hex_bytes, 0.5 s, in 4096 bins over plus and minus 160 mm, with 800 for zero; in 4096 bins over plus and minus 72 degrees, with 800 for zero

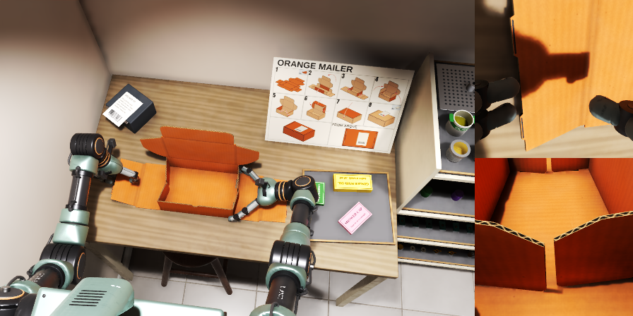R -15 1375 519, -90 41 13, 13 -3 99, 126, tips 0 -87 138, 12 84 140, -12 81 142. L -370 1351 553, 18 98 -3, 97 -18 -17, 55, tips 0 36 135, 12 -34 138, -12 -38 138. Base. Camera 1398, 0 91 42, 100 0 0

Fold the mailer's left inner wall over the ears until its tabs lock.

8008008008008008000008008008008008008008008008007C982F9AE8287F889F8F18008008008007F37F8800800800800800800
